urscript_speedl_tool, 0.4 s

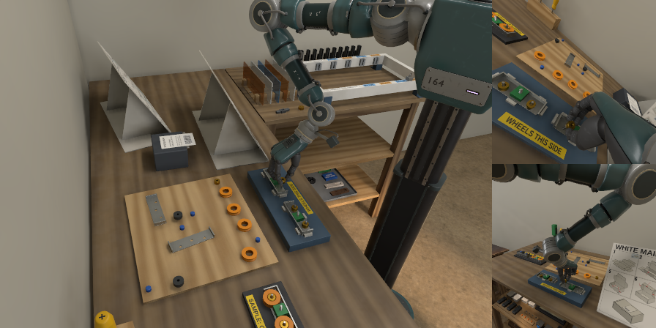R 142 681 836, 0 100 0, -94 0 -35, 10, tips 15 34 124, 24 59 126, 6 60 124, -10 42 56, -22 42 51. Base. Camera 754, 3 60 80, 100 -4 0

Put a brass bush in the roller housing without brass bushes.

speedl(in_tool([-0.004, 0.002, 0.009, 0.00, 0.00, 0.00]), a=5)
rq_move(255)
set_thumb([0.000, 0.000, 0.000])
set_index([0.000, 0.000, 0.000])
set_middle([0.000, 0.000, 0.000])
set_ring([0.000, 0.000, 0.000])
set_little([0.000, 0.000, 0.000])
set_base([0.000, 0.000, 0.000])
